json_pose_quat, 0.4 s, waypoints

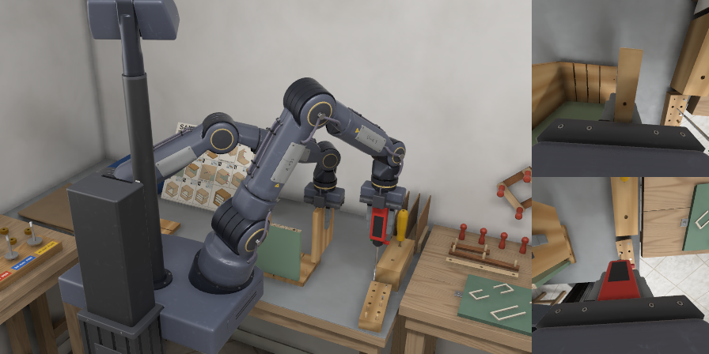R 356 -471 236, -2 0 -100, 1 -100 0, 42. L 427 -285 162, 0 0 -100, 0 -100 0, 15. Base. Camera -960 -765 1019, 81 39 -43, 43 -90 0
{"right": {"position": [0.356, -0.471, 0.236], "rotation": [0.002, -1.000, -0.003, 0.009], "gripper": 0.042}, "left": {"position": [0.427, -0.285, 0.162], "rotation": [0.001, -1.000, -0.001, -0.002], "gripper": 0.015}, "base": [0.000, 0.000, 0.000]}

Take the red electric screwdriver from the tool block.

{"right": {"position": [0.356, -0.470, 0.238], "gripper": 0.032}, "left": {"position": [0.384, -0.273, 0.148], "rotation": [-0.001, -1.000, 0.000, -0.001], "gripper": 0.000}}
